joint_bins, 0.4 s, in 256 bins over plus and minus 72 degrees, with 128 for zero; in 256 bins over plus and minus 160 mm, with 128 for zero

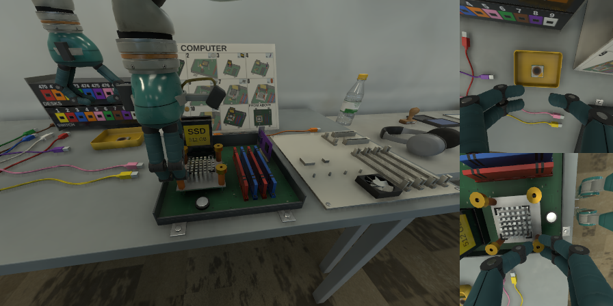R joints 94 26 -79 93 83 -84 -91, 412 47 71, 1 0 -100, -100 3 -1, 8, tips 0 -13 145, 12 11 146, -12 12 146. L joints 91 46 -70 52 -94 84 -62, 647 263 126, 9 1 -100, 6 -100 -1, 33, tips 0 26 130, 12 -24 131, -12 -25 131. Torso joints 467. Base. Head -8 33. Camera 196 -13 235, 83 -12 -54, -14 -99 0

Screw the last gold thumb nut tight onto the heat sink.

126 128 131 129 126 126 209 0 128 128 128 128 128 128 128 128 128 128 128 128 128 128 128 128 67 128 128 128 128 128 128 128 128 128 128 128 128 128 128 128
